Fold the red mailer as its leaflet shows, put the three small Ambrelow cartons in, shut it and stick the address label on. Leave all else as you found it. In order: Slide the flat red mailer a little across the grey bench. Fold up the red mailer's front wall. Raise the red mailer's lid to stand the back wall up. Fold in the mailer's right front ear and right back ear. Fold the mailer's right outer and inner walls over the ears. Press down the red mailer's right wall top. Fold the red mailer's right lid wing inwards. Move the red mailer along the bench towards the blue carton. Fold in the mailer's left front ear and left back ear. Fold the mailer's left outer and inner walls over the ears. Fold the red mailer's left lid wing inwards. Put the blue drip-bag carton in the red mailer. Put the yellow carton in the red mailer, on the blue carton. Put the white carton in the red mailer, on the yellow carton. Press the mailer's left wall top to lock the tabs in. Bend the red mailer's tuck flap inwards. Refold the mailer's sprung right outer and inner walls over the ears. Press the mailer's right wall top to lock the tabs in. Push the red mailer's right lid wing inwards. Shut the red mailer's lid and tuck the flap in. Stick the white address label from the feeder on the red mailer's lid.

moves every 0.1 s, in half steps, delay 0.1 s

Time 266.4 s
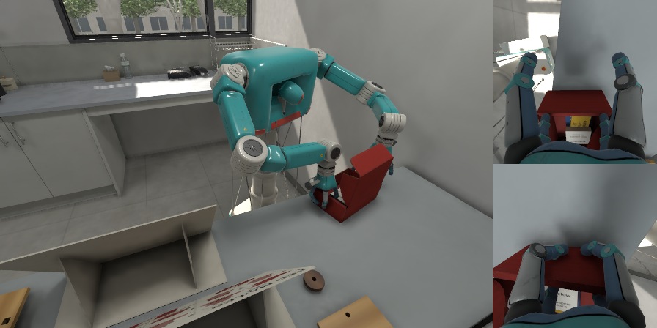C535 R572650404508599485518513597027t500478622i521500621m500519621r482500621e501587387 L629636437496600498598503480126t500573623i573500623m500427623r427500623e644579510

Rr497500501
hold
Rr501500500 Lr508500503
Lm500513504
Lr508500504
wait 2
R501492498t500497500i502500500m500503500r497500500 Lm500513504
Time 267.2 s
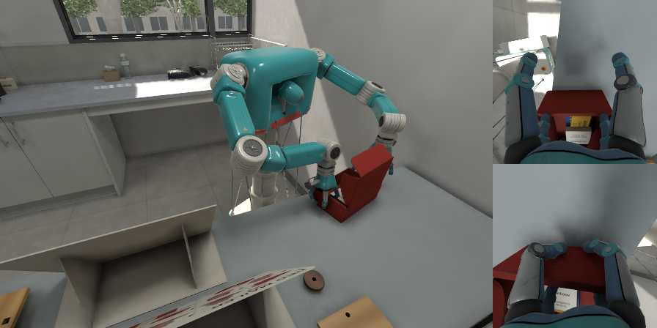C535 R572650405508599485518513597036t500475623i525500623m500525623r475500623e501587387 L629636437496600498598503481126t500573623i573500623m500427623r428500623e644579510

R501486498t500496500i504500500m500505500r496500500
R502476499t500495500i504500500m500505500r495500500
R500470500i504500500m500504500r496500500
R499466498t500496500i505500500m500505500r495500500 Lm500514504
R499466498502500501500t500496500
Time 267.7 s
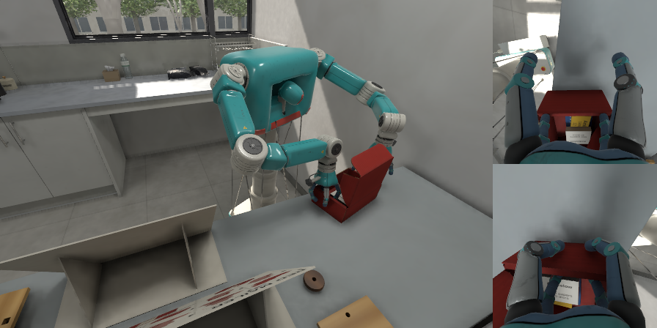C535 R572645405508599485518513597045t500470623i529500624m500529623r471500623e501585386 L629636437497600497598503481126t500573623i573500623m500427623r428500624e644579510

R499464498505500503500t500494500i506500500m500506500r494500500
R499464496506500505500t500496500i504500500m500504500r496500500 Lr507500502
R499466496506500505500t500494500i506500500m500506500r494500500
R496466495507500504500t500497500m500504500r496500500
R494472495509500503500t500494500i506500500m500506500r493500500
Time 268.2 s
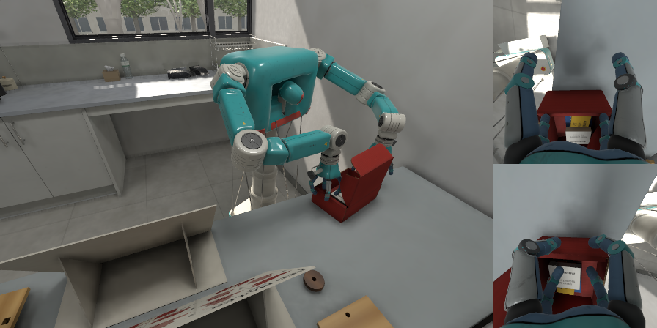C535 R571636404506599489518510598059t500463623i536500624m500536623r464500623e501580384 L629636437497600497598503481126t500573623i573500623m500427622r427500623e644579510

R493480492511500501500t500497500m500504500r496500500 Lm500515505
R488492489512500498500t500494500i506500500m500507500r493500500
R485500486511500497500t500496500m500504500r496500500
R483504484513500496500t500493500i507500500m500507500r492500500
R483506484513500494500r493500500
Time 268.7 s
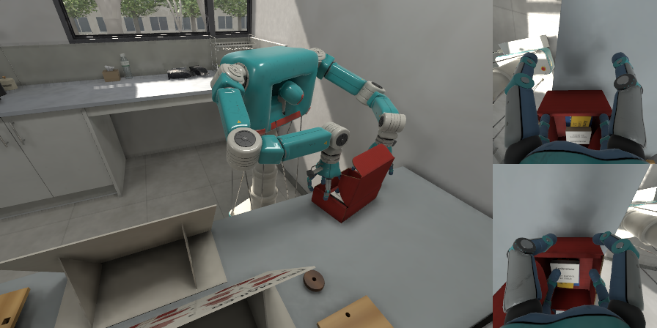C535 R568633402506600498518501598074t500456623i543500624m500544623r456500623e496579382 L629636437496600497598503481126t500573623i573500623m500427623r427500623e644579510

R486506488511500495500t500497500r493500500
R491506490510500497500 Lm500515506
R496514493506500498500
R499522496
R500524500r500500499 Lr507500503
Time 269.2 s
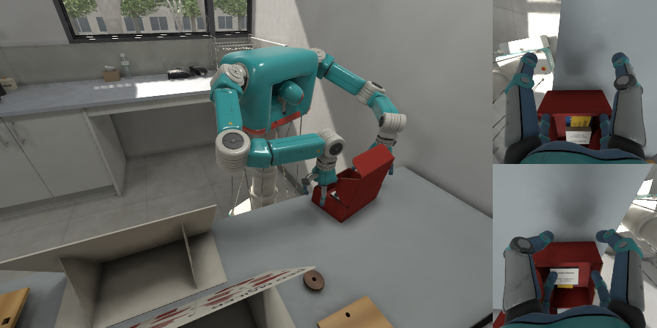C535 R565635399510599507518491598083t500452623i548500624m500548623r448500623e489580382 L629636437496600498598503481126t500573623i573500623m500427623r427500623e644579510

R500520500r501500499 Lm500515505
R498520501r502500499 Lm500515504
R498524501r503500500
R498526499499500502500r503500501 Lm500515504
R498526499r504500501
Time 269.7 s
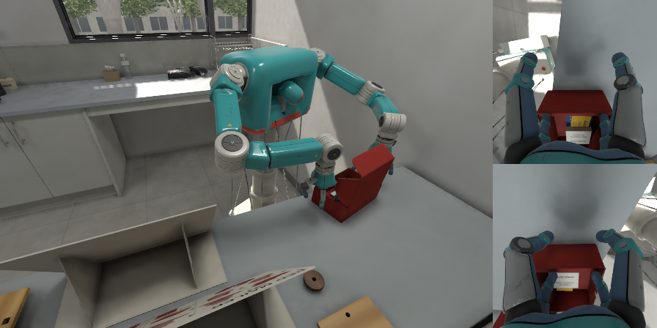C535 R566638399511599509517489598083t500452623i548500624m500549621r449500622e489581382 L629636437496600498598503481126t500573623i573500623m500427623r427500623e644579510

Rm500499503r504500501
Rr504500501 Lm500515504
Rm500499504r505500501
hold
Rr506500501 Lr508500503
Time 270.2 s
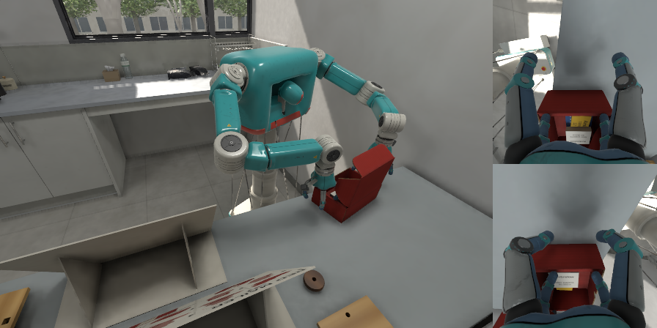C535 R566638399512599510517488598084t500452623i548500624m500549622r449500623e488582383 L629636437496600498598503481126t500573623i573500623m500427623r427500623e644579510

hold
Rm500499503
Rr507500500
hold
R496516499
R494506500t500503500i497500500m500496502r502500500
R489492505t500506500i492500499m500491500r509500500 Lm500515505
R483478512t500513499i482500497m500481497r519500498
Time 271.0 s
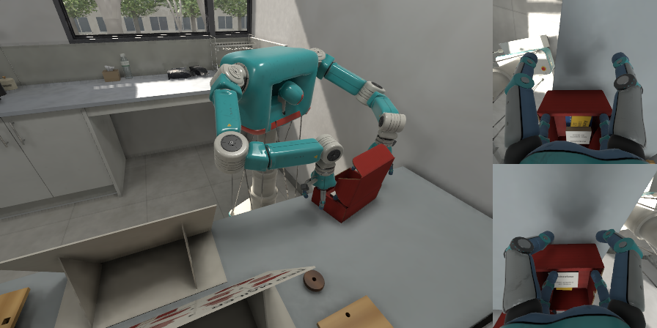C535 R565638400511599510517488598081t500453623i547500624m500547624r449500623e488581382 L629636437496600498598503481126t500573623i573500623m500427623r427500623e644579510

R476474518496504499500t500516498i477500496m500476495r526500496
R472476519501508496500t500514497
R471484507505516490500t500494501i509500502m500510502r493500501
R474486491510524484500t500493502i512500503m500513503r489500503
R478486482511528482500t500491502i513500502m500514502r488500502
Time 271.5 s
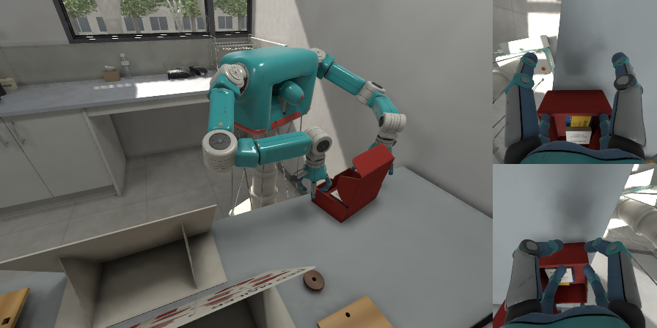C535 R558633403516598510525486596053t500465622i532500622m500531622r468500622e481580381 L629636437496600498598503481126t500573623i573500623m500427623r427500623e644579510

R479486479513530479500t500498500i504500500m500505500r496500500
R479486479513530479500t500499500r498500500
R482488481513530479500t500501500i498500500m500498500r502500500e434488510
R495492483513530479500t500505499i493500499m500492499r507500499
R511496488513530479500t500502500i498500500m500498500r502500500
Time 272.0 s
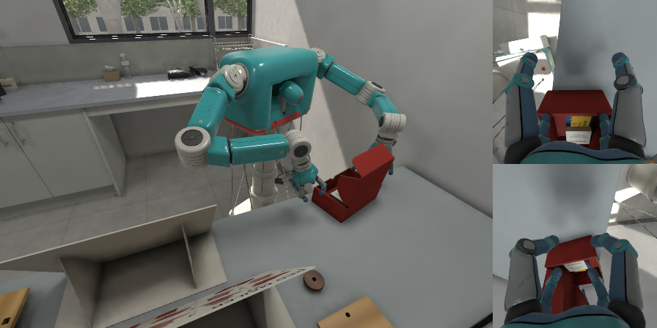C535 R554629398538592513546469583064t500461623i538500623m500539623r462500623e463578383 L629636437496600498598503481126t500573623i573500623m500427623r427500623e644579510

R522498491513530479500t500505499i493500499m500493499r507500499
R527500494513530479500t500500501i500500501m500500501r500500501
R529500493513530479500i501500501m500501501r499500501
R529502493513530479500t500499500i500500501m500500501r500500501 Lr508500502
R529502493512530478500t500501500i501500500m500501500r499500500
